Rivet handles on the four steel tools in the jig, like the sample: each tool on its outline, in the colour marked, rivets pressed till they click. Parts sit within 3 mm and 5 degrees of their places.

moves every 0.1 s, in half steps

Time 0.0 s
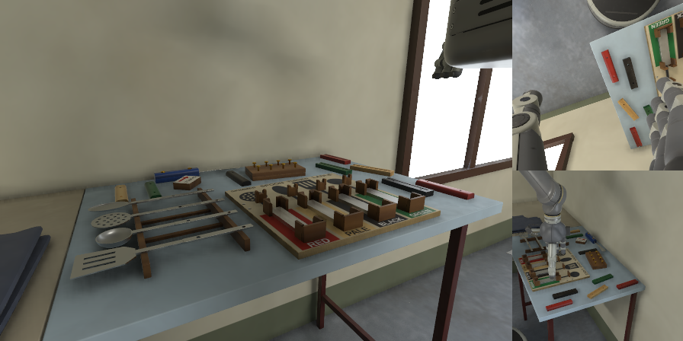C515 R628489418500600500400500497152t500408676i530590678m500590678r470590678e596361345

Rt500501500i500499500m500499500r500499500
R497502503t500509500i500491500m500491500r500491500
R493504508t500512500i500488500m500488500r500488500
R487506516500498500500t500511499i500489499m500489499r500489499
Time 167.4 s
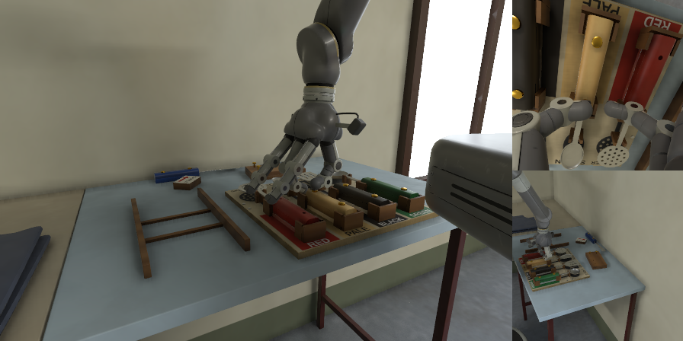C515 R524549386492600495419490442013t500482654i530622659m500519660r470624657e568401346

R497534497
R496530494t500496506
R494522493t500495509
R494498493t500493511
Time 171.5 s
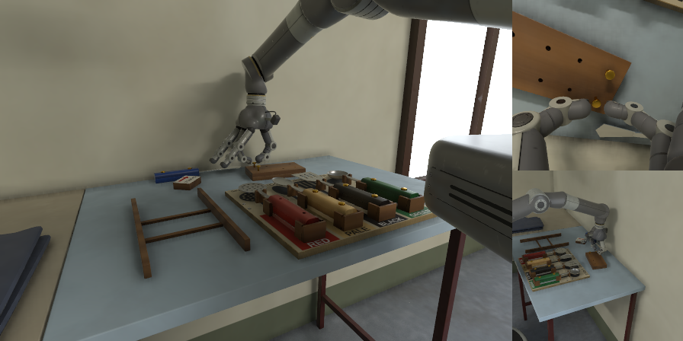C515 R495553466494600495419492441015t500480658i530622659m500518660r470624657e547456387

Rt500504500m500495500
Rt500504500i500503497m500495500
Rt500504500m500495500
Rt500504500m500495500
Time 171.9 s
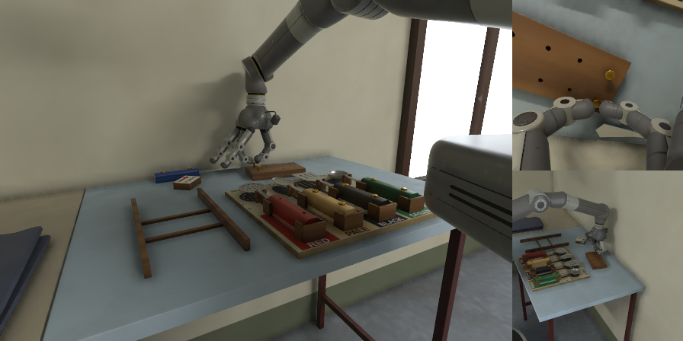C515 R495553466494600495419492441005t500484658i530621660m500512661r470624657e547456387

Rt500500499m500498499
Rt500500498i500501499m500496497r500497503
R500496500i500499501r500495505
R500486500t500503499i500498501m500496498r500494505
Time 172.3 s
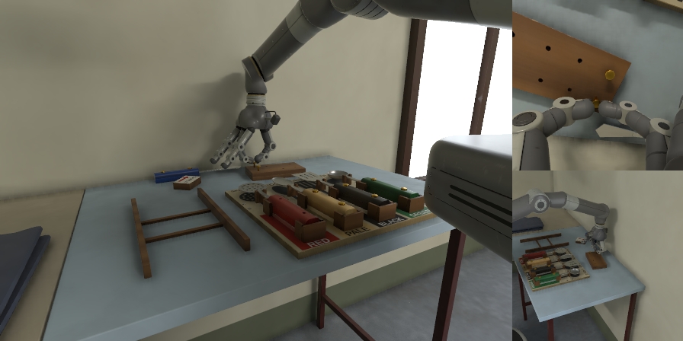C515 R495552466494600495419492441005t500483658i530619662m500511660r470622659e547455387

R501472496i500498501
R501460492
R504460474i500494504r500501499
R510472444
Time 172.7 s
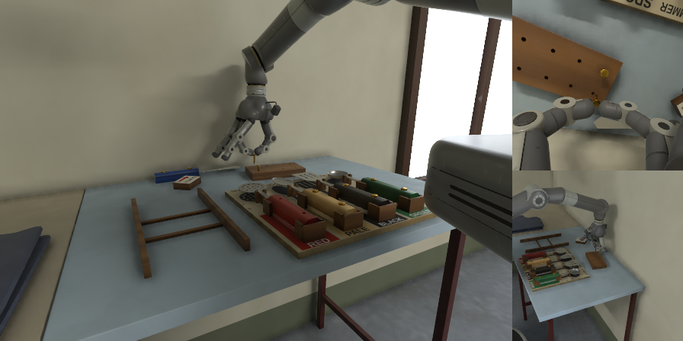C515 R495545463494600496419492441004t500484659i530616664m500511660r470614666e548448385

R514480422
R515484407
R517490399e515414441
R516492394t500503498i500498501
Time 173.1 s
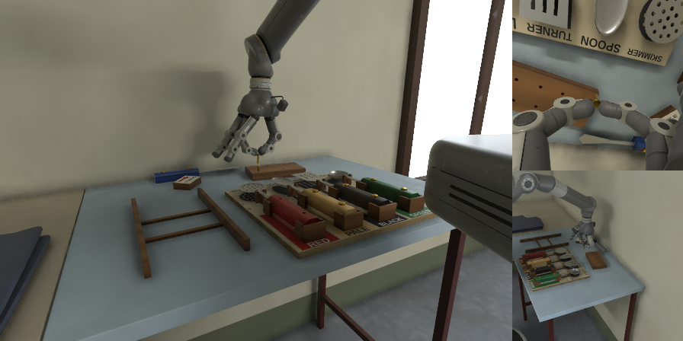C515 R499542444493600496419492441004t500484659i530612667m500512660r470613666e552428373

R516492394
R518492395
R518494395
R516494394
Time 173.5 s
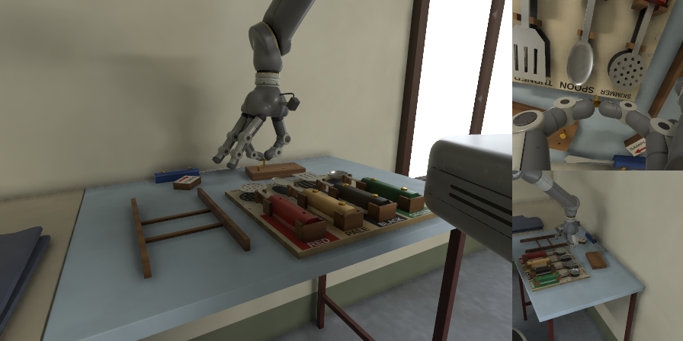C515 R502540420493600496419492441004t500484659i530610668m500512661r470613666e557413360

R516492394
R518492395
R517492397
R517494399
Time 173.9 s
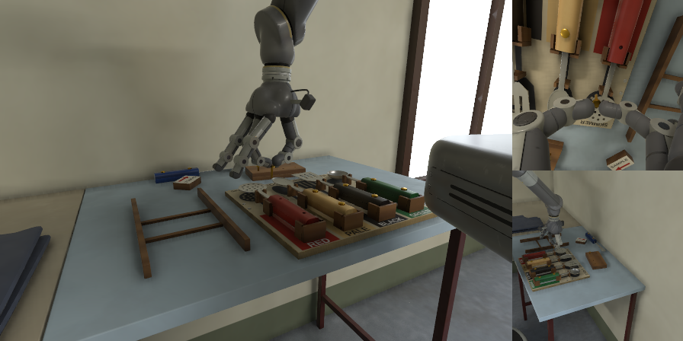C515 R506539397493600496419492441004t500484659i530610668m500512661r470613666e562403347

R515500403
R512510425e504484463
R508518454
R502514479
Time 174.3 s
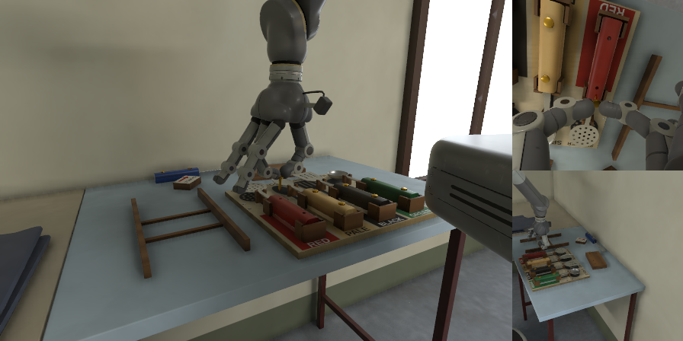C515 R509540380494600496419492441004t500484659i530610668m500512661r470613666e564399338

hold
hold
hold
R499506502501500498500
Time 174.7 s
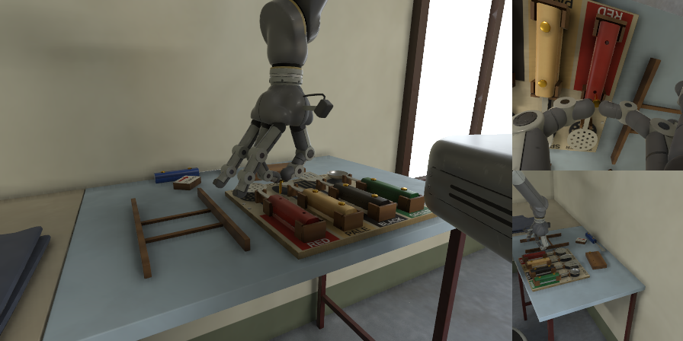C515 R509541379494600496419492441004t500484659i530610668m500512661r470613666e563399338

R501512503501500496500
R499512502
R500510500
R503510499
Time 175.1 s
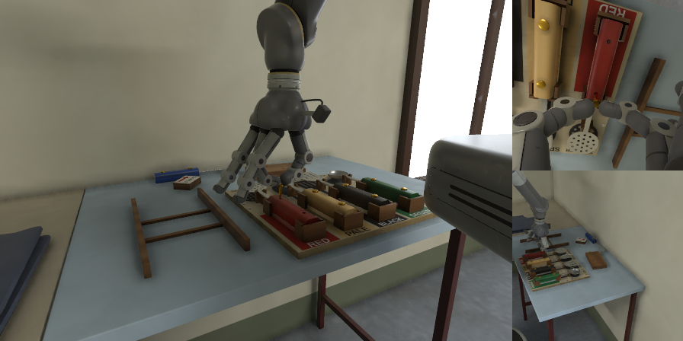C515 R509544380495600496419494441004t500484659i530610668m500512661r470613666e561400340

R500510500
hold
R500500500
hold
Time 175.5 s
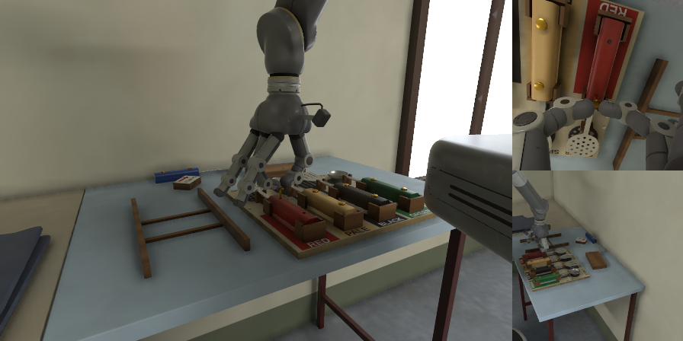C515 R509545380495600496419494441004t500484659i530610668m500512661r470613666e561401341

hold
R500506500
R500512500
R500514500
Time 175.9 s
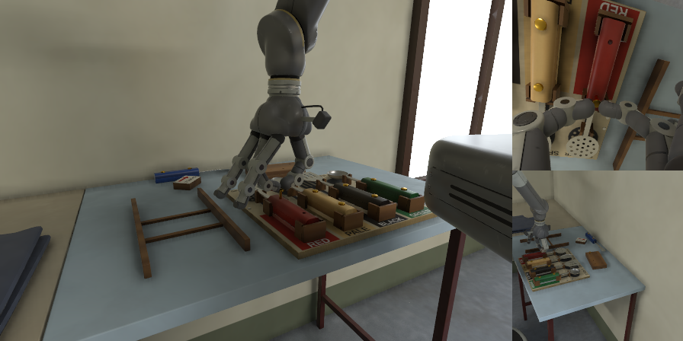C515 R509546380495600496419494441004t500484659i530610668m500512661r470613666e560401341

R500512500t500502499m500497499r500502498
Rt500501500m500499500r500501499
Rt500499500m500501500r500501500
R500496500t500497500m500502500
